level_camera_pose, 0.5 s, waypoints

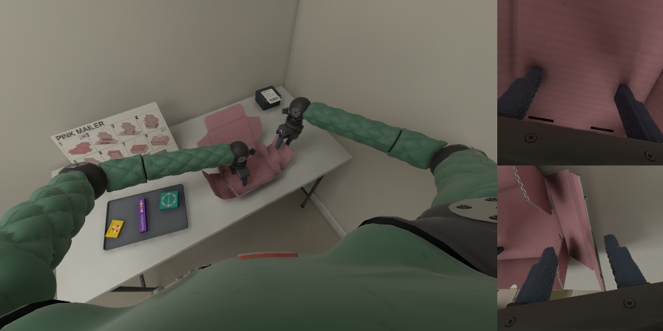R 161 761 588, -21 97 -12, 84 24 49, 52. L -43 865 473, 0 100 0, 50 0 -86, 80. Base. Camera 880, 0 85 53, 100 0 0
R540690397479597488584524549052 L489716368500600500550500414080 B500500500

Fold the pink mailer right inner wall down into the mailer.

R546682400472595485582532547052 L489719368500600500550500413080
